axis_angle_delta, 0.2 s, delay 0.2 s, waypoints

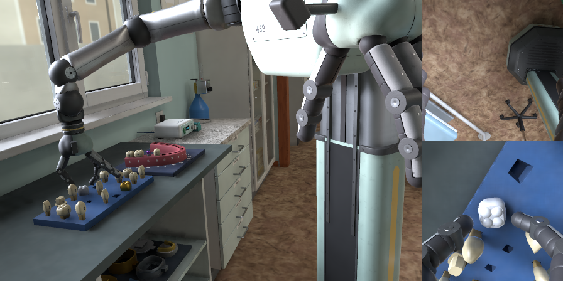R 542 -406 57, 0 -1 -100, -99 15 0, 38, tips 0 -29 145, 23 99 132, 0 27 147, -23 102 129. L 353 433 312, 0 0 -100, 0 -100 0, 126, tips 0 76 145, 23 -74 147, 0 -74 147, -23 -74 147. Base. Camera 613 668 403, -41 -88 -24, -90 43 -7

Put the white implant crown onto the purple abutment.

right position: 0.0 0.0 -1.8; rotation: 0.36 -0.08 -0.93 0.7; gripper: 3.7; thumb: 0.0 -0.1 0.0; index: 0.0 0.3 -0.3; middle: 0.0 0.0 0.0; ring: 0.0 0.0 0.0
left position: 0.0 -0.1 0.0
base: 0.0 0.0 0.1
